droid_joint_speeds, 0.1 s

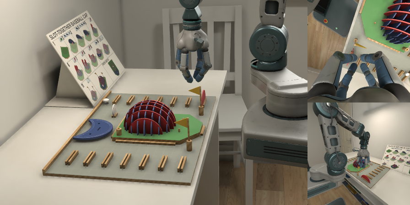R joints 55 -62 -12 135 -1 57 19, 394 -102 890, 0 1 -100, 98 -19 -1, 20, tips 0 -19 157, 19 0 157, 0 20 157, -19 0 158. Torso joints 504. Base. Camera -162 1407 1426, 39 -84 -36, -91 -41 -5

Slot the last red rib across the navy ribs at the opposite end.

[0.24, 0.26, 0.11, 0.12, -0.01, -0.21, 0.20, 0.87, 0.000, 0.000, 0.000, 0.000, 0.000, 0.000, 0.000, 0.000, 0.000, 0.000, 0.000, 0.000, 0.000, 0.000, 0.000, 0.00]
